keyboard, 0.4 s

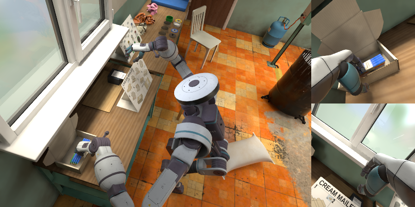R -53 933 1171, -42 91 4, -90 -42 9, 31, tips 22 32 153, 30 84 155, 6 84 155. L -279 1252 565, 0 100 1, 98 0 -18, 41, tips 22 -26 153, 30 -87 154, 6 -87 155. Base. Camera 1328, 10 77 63, 99 -13 0

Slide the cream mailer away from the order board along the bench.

R> x1 L> f7 x13 thumb 0 -5 0 index 0 6 0 middle 0 6 0
